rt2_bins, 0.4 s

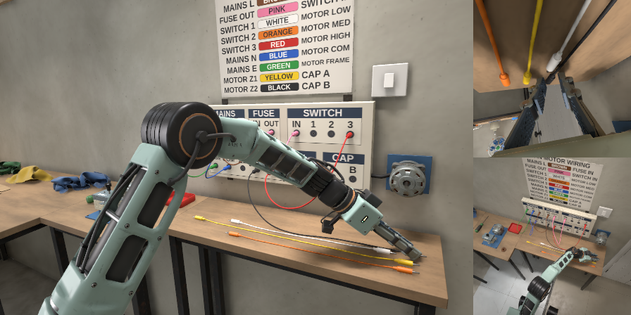R 644 -357 23, 36 -68 -64, 89 46 0, 26. Base. Camera -86 -352 412, 83 50 -23, 50 -86 -6

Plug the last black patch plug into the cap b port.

0 128 128 127 127 128 128 255 128 128 128
